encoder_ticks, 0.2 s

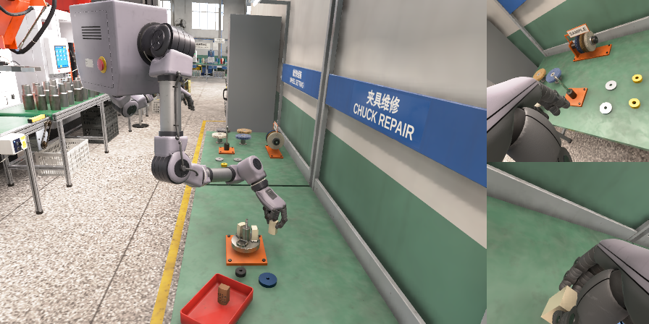R joints -16 10 92 -28 -74 92, 309 -438 94, 0 0 -100, 14 -99 0, 23, tips 15 29 124, 22 67 125, 5 66 125, -12 42 56, -28 39 51. L joints 26 26 93 25 -81 1, 592 425 351, 0 0 -100, -100 0 0, 96, tips 15 12 123, 26 -105 124, 5 -106 125, -16 -106 122, -40 -102 103. Torso joints 686. Base. Camera -538 -997 685, 72 61 -34, 66 -75 4
1868,2165,3096,1729,1201,3099,23,15,29,124,22,67,125,5,66,125,-12,42,56,-28,39,51,2340,2339,3107,2337,1121,2064,96,15,12,123,26,-105,124,5,-106,125,-16,-106,122,-40,-102,103,686,0,0,2048

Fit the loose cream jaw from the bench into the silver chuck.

1760,2239,3181,1788,1219,3120,8,17,47,118,21,57,123,5,57,122,-11,41,57,-27,39,51,2340,2339,3107,2335,1121,2064,96,15,12,123,26,-105,124,5,-106,125,-16,-106,122,-40,-102,103,686,0,0,2048
